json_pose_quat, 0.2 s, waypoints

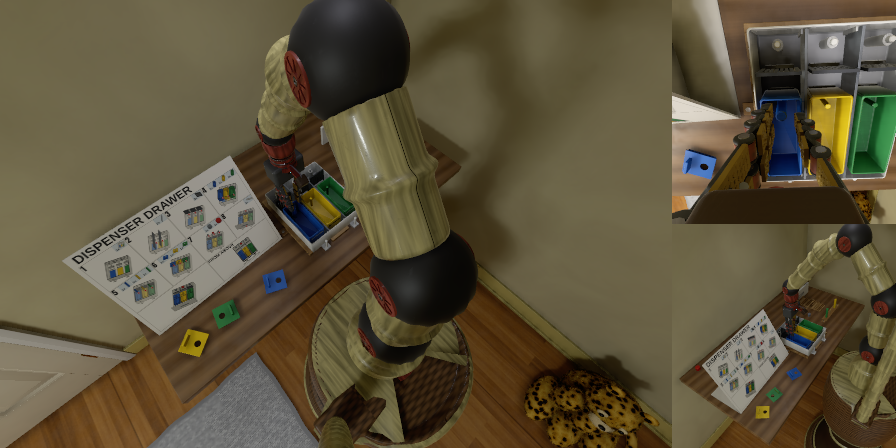R 486 -87 108, -3 0 -100, 1 -100 0, 25. Base. Camera 26 147 857, 36 -32 -87, -66 -75 0
{"arm": {"position": [0.486, -0.087, 0.108], "rotation": [0.001, -1.000, -0.003, 0.013], "gripper": 0.025}, "base": [0.000, 0.000, 0.000]}

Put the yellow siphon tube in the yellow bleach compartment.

{"arm": {"position": [0.483, -0.109, 0.119], "rotation": [0.002, -1.000, -0.003, 0.014], "gripper": 0.028}}
